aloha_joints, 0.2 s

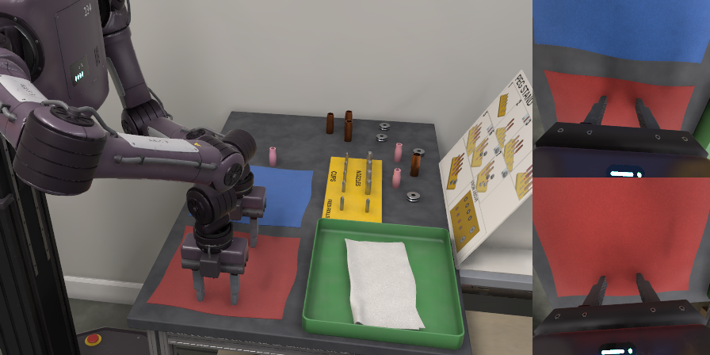R joints 87 45 -115 105 -64 -9 59, 421 -202 843, 0 0 -100, 100 0 0, 53. L joints 14 -2 -46 92 34 -105 103, 425 -27 843, 1 0 -100, 100 0 1, 51. Torso joints 773. Base. Camera 654 -1038 1604, -14 85 -51, 99 16 -1
[0.251, -0.042, -0.808, 1.598, 0.589, -1.837, 1.793, 0.47, 1.522, 0.790, -2.013, 1.841, -1.116, -0.162, 1.027, 0.48, 0.773, 0.000, 0.000, 0.000]

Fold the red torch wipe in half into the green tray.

[0.249, -0.046, -0.803, 1.587, 0.588, -1.830, 1.789, 0.47, 1.515, 0.787, -2.015, 1.832, -1.109, -0.160, 1.019, 0.48, 0.773, 0.000, 0.000, 0.000]
